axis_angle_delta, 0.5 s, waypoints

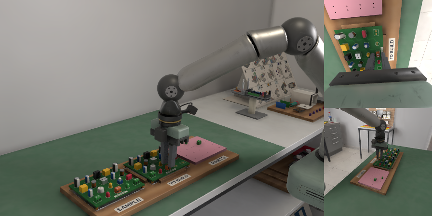R 351 517 911, 0 0 -100, -100 -1 0, 18. Camera -306 1200 1397, 67 -67 -32, -70 -72 3

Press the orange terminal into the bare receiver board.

position: 0.0 0.0 0.2; gripper: 0.1
